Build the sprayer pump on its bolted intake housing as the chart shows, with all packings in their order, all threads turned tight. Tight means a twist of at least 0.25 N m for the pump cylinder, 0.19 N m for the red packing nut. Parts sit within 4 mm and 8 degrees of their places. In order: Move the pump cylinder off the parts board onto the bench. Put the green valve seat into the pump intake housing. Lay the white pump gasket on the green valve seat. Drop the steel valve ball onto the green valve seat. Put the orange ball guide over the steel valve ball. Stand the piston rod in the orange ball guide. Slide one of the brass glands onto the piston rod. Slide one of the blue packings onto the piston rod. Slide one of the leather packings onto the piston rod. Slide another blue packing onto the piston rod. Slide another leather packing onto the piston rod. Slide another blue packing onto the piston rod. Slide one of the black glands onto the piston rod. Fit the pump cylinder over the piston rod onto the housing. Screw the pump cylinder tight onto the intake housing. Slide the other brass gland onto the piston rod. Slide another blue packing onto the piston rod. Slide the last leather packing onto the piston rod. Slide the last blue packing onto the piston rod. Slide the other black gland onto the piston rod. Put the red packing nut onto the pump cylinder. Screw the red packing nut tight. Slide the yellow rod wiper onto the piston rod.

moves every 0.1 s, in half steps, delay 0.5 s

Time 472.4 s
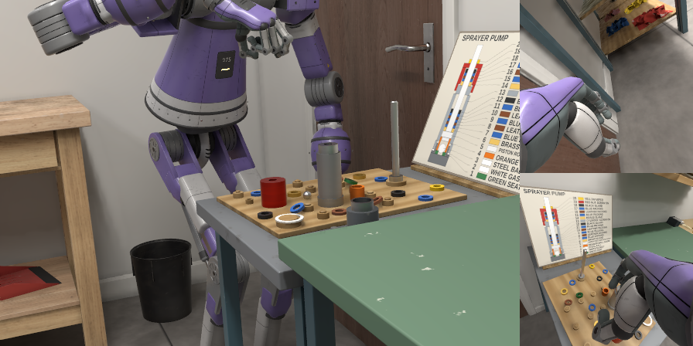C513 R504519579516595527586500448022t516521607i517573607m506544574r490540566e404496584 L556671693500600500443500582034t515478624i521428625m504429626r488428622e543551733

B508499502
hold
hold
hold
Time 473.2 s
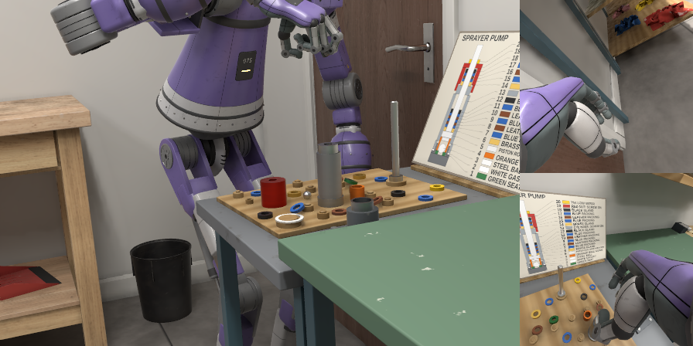C513 R520519561515595527588500452022t516521607i517573607m506544574r490540566e420496562 L566671678500600500439500579034t515478624i521428625m504429626r488428622e551551717

Rt500500501i500501503m500500501
Rt501495508i500508511m499501512
Rt501484516i501520517m499513534
Rt501474515i505528513m499543547
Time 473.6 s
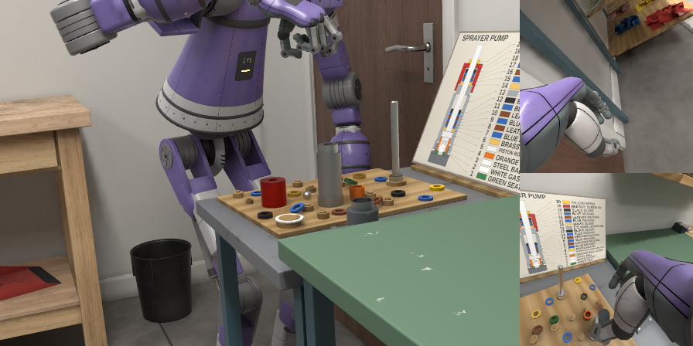C513 R520519561515595527588500452022t516521607i517573607m506544574r490540566e419496562 L566671677500600500439500579034t515478624i521428625m504429626r488428622e551551717

Rt498473508m501557537
Rt498482501i503512500m501548516
Rt498492499i503504500m501525502
Rm501510500
Ri502500500m500504500
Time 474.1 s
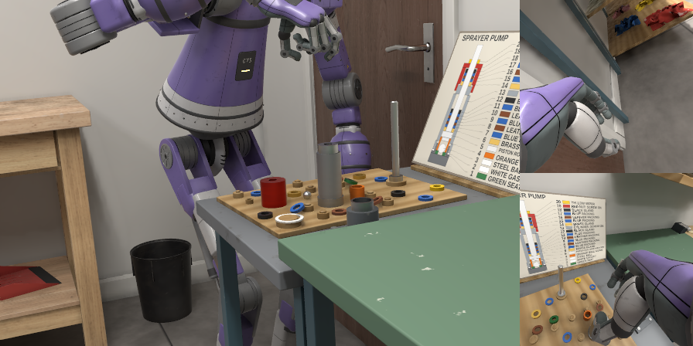C513 R520519561515595527588500452054t518506622i518594624m505556609r490540566e420496562 L566671677500600500439500579034t515478624i521428625m504429626r488428622e551551716

R502504500498500500500t500509501i501493501m500494500
R503514495495502503500t500515502i500488501m500489500
R504524493491504506500t500515501i500486501m500488500
R504530493489504507500t500512500i500488500m500488500
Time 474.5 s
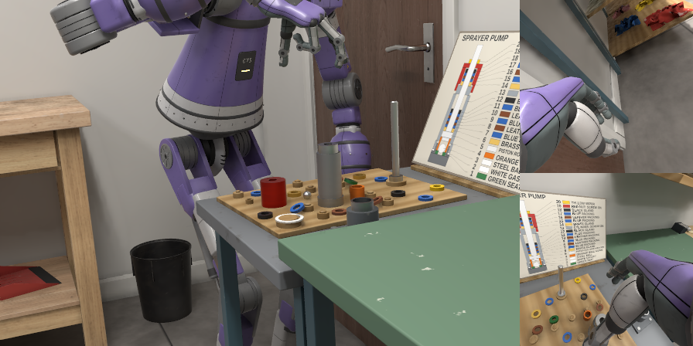C513 R520519561515595527588500452096t515488623i523605624m506605625r490540566e420496562 L566671677500600500439500579034t515478624i521428625m504429626r488428622e551551716

R506532492487504507500t500510500i500489500m500488500
R506532492487506507500t500505500i500489500m500488500
R506532492487506507500t500506500i500496500m500495500
R506532490487504507500i500496500m500495500
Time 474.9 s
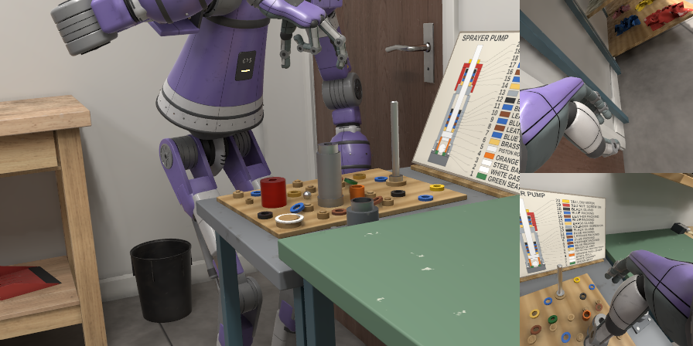C513 R520521560513596525588500452083t515499625i523596626m506597625r490540566e421497562 L566671677500600500439500579034t515478624i521428625m504429626r488428622e551551716

R506532490489504507500m500496500
R506532490487504507500t499500500i500499500m500499500
R506534492487504507500t500510499i500494499m500495499r500500499
R505534495489504505500t500500499i500499500m500499500r501500500
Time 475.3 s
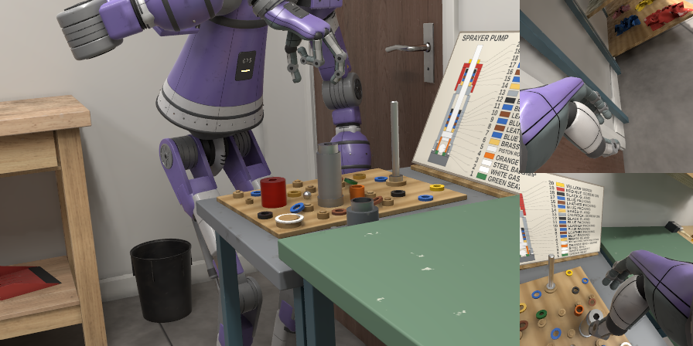C513 R521528558508599515585501448057t515510625i523581626m506582626r490540566e423499561 L566671677500600500439500579034t515478624i521428625m504429626r488428622e551551716

R504534493491504504500t501509499i500495499m500495499r500500499
R503532495493504504500t500497500i500502500m500501500r500500501
R503530495495502503500
R501526498
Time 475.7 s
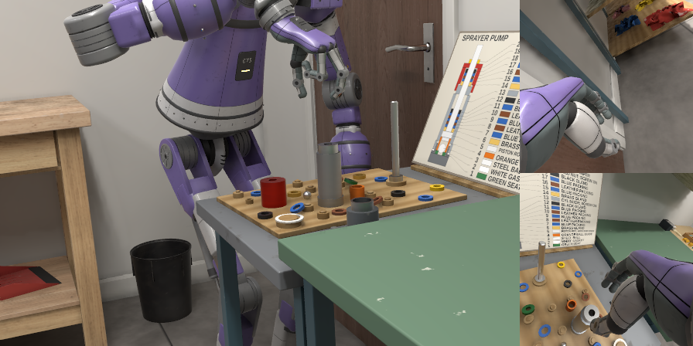C513 R522534556504600507584501446052t515513625i523580626m506580626r490540566e426502561 L566671677500600500439500579034t515478624i521428625m504429626r488428622e551551716

R500524500498500500500
R500520500
R500514500
hold
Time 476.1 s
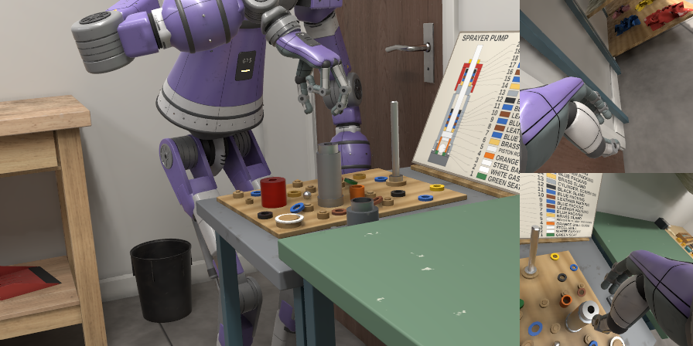C513 R523541554501600501582500443044t515518624i523577625m506577625r490540566e428505561 L566671677500600500439500579034t515478624i521428625m504429626r488428622e551551716

R500502500
hold
hold
R501512498
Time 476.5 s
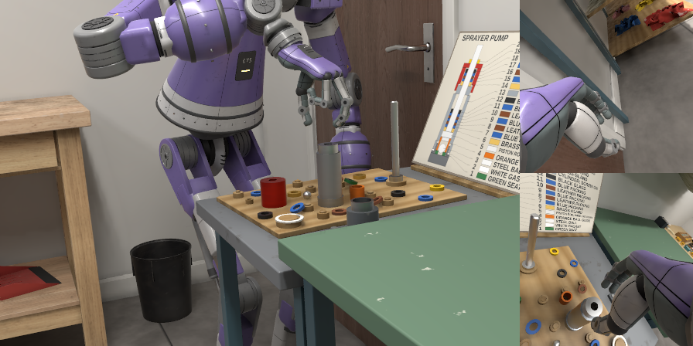C513 R523546554500600500582500443048t515515624i523578625m506578625r490540566e428507562 L566671677500600500439500579034t515478624i521428625m504429626r488428622e551551716

R501524496
R501534496
R501534496
R501532498
R500526498e500504502
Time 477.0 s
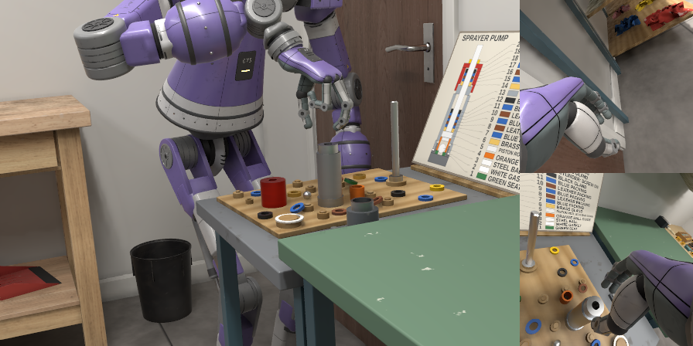C513 R523546554500600500582500443048t515515624i523578625m506578625r490540566e428508562 L566671677500600500439500579034t515478624i521428625m504429626r488428622e551551716

R500516500
hold
hold
hold
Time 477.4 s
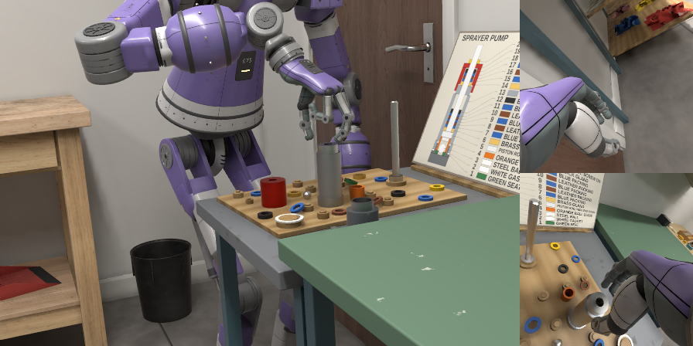C513 R523554553500600500582500443048t515515624i523578625m506578625r490540566e427510563 L566671677500600500439500579034t515478624i521428625m504429626r488428622e551551716

Rt500505500i500495500m500495500
hold
hold
Rt500504500i500496500m500495500
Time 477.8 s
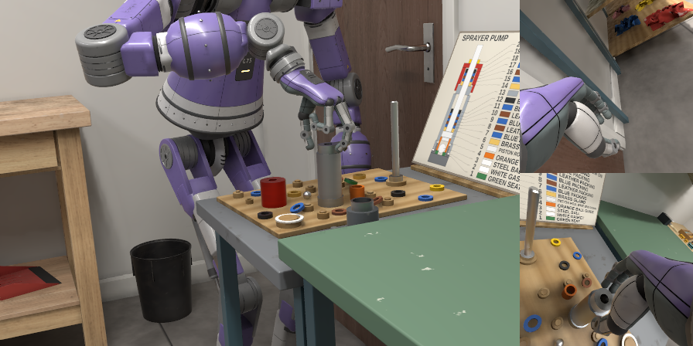C513 R523556553500600500582500443048t515515624i523578625m506578625r490540566e427510563 L566671677500600500439500579034t515478624i521428625m504429626r488428622e551551717

Ri500496500
Rt500503500i500501500m500496500
Rt500503500m500501500
Rt500503500
R499500502t500504500
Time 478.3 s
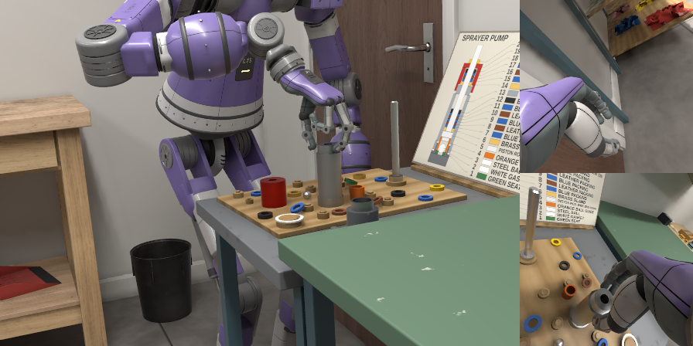C513 R523556553500600500582500443038t515520624i523573625m506573625r490540566e427510563 L566671677500600500439500579034t515478624i521428625m504429626r488428622e551551717

hold
Rt500503500
Rt500503500
Rt500503500
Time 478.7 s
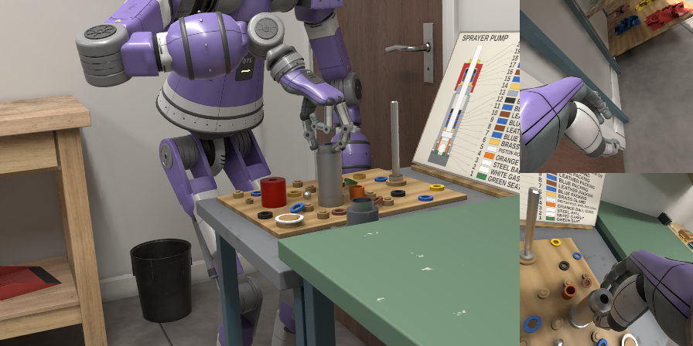C513 R523556553500600500582500443035t515524624i523575625m506573625r490540566e427510563 L566671677500600500439500579034t515478624i521428625m504429626r488428622e551551717

Rt500503500
Rt500503499i500498500m500497499
Rt501514496i499492499m500491498r500500497
Rt502524491i499486497m500486495
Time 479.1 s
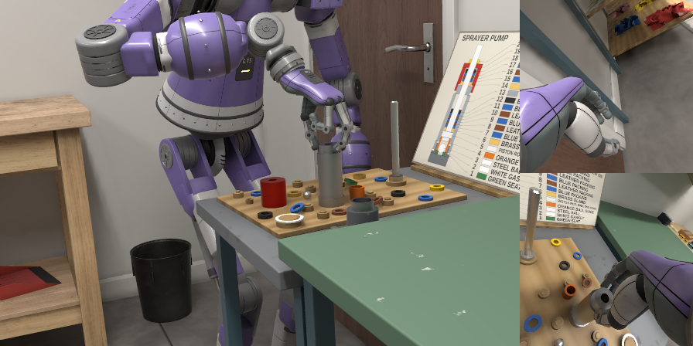C513 R523556553500600500582500443032t515527624i523575625m506574625r490540566e427510563 L566671677500600500439500579034t515478624i521428625m504429626r488428622e551551717

Rt503527489i499484496m500484494r500500497
R500496500t502524491i499486497m500486495r500500497
R500490500t502518494i499490498m500489497r500500497
R502476500i498490498r500500497
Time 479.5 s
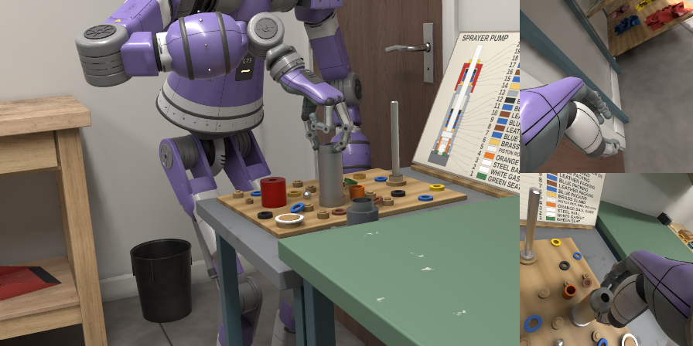C513 R523556553500600500582500443029t515530624i523574625m506573625r490540565e427510563 L566671677500600500439500579034t515478624i521428625m504429626r488428622e551551717

R503458497t502522493i498488498m500488497r500500497
R516452490t502525490i498487497m500487495
R539456474t503528489i498485497m499485495r500501497
R560468461
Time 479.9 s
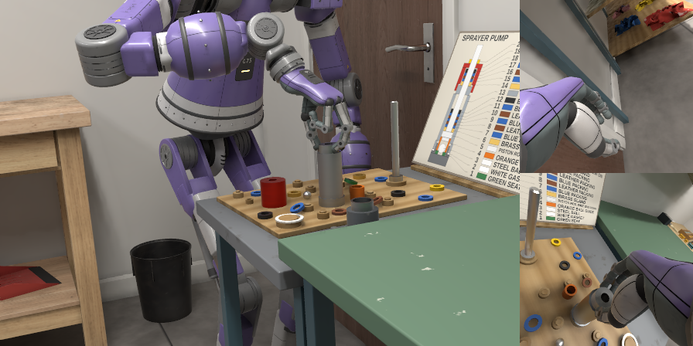C513 R523555553500600500582500443028t515530624i524573625m506572625r490540561e427510563 L566671677500600500439500579034t515478624i521428625m504429626r488428622e551551717

R573476451
R576484450m500486495r500501499
R578490450e580496491
R576500450e579496495
